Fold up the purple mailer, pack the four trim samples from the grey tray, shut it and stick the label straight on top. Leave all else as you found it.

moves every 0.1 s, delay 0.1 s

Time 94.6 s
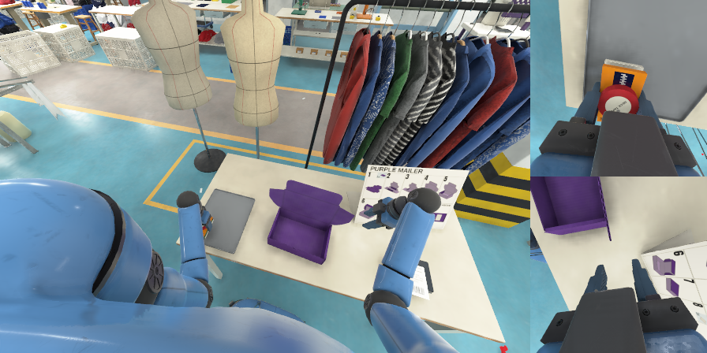C551 R598675334475595520537490593044e574647258 L427706344500600502597501477054e450656266

L515460494501511501500
L527472490500519500500
L534485488500523500500
L537494487499525500500
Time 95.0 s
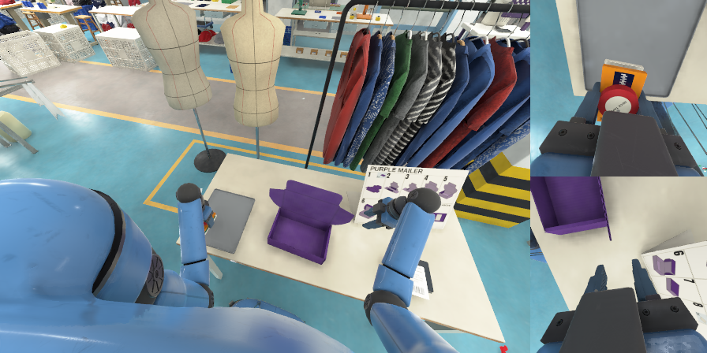C551 R598675334475595520537490593044e574647258 L437693340499600504589503454054e451657262

L538499486499526500500
L537499486499526500500
L537499486499526500500
L537499486499525499500
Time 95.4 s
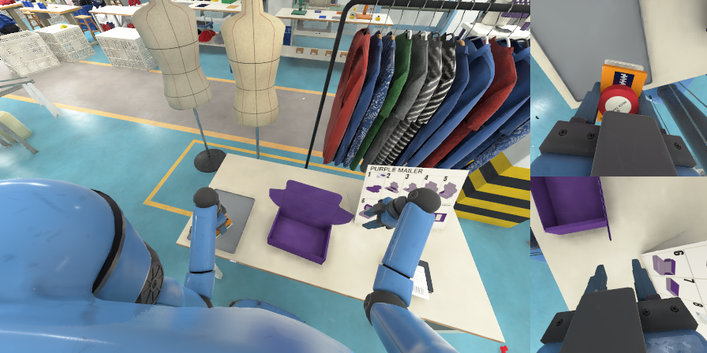C551 R598675334475595520537490593044e574647258 L454693334499600502564502423054e451656256

L537499487500525499500
L537499487500526500500
L537499487499526500500
L537499487499525500500
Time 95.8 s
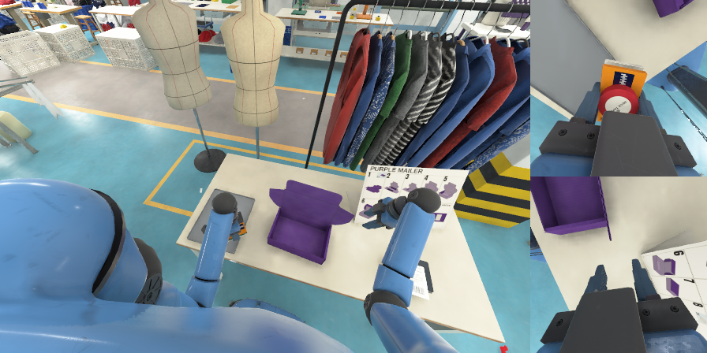C551 R598675334475595520537490593044e574647258 L470692328500600502530502405054e450656253

L537499487499525499500
L537499486499526499500
L537498487499526500500
L537498487500525500500
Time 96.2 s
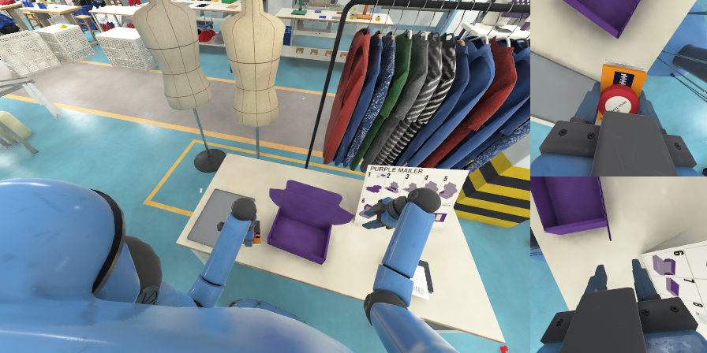C551 R598675334475595520537490593044e574647258 L486692322500600501491501400054e449656255

L534499488500523499500
L529500490499520499500
L518499494499512500500
L506499498
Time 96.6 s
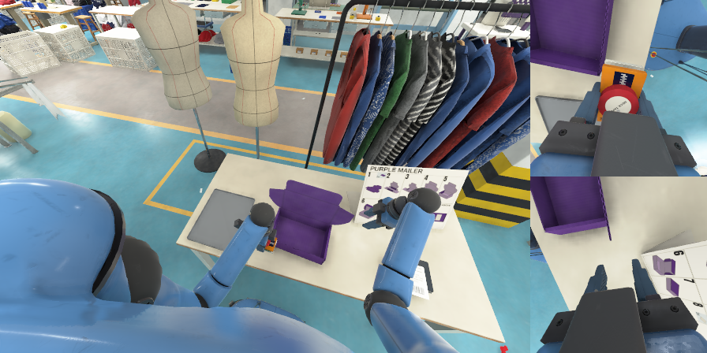C551 R597675334475595520537490593044e574647258 L498692318500600500464500407054e450657258

hold
hold
L514500508
L529501517
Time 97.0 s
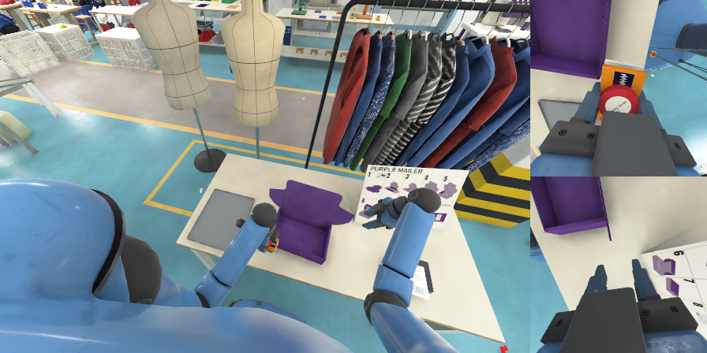C551 R598675334475595520537490593044e574647258 L501692320500600500464500407054e452657260

L538502522
L541503524
L542502525
L541503524500499499500
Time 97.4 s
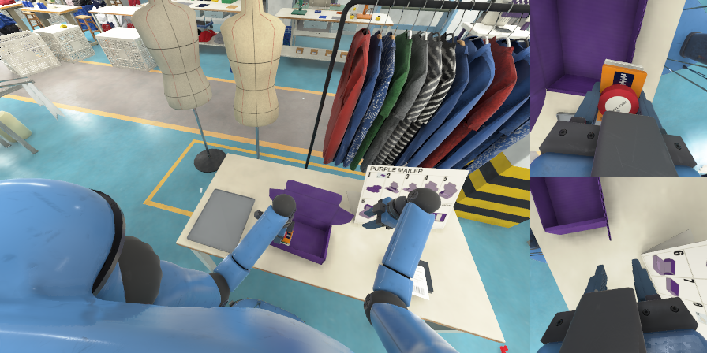C551 R597675334475595520537490593044e573647258 L518693330500600500464500407054e465654273

L536512520
L528524516
L516536509
L505542503
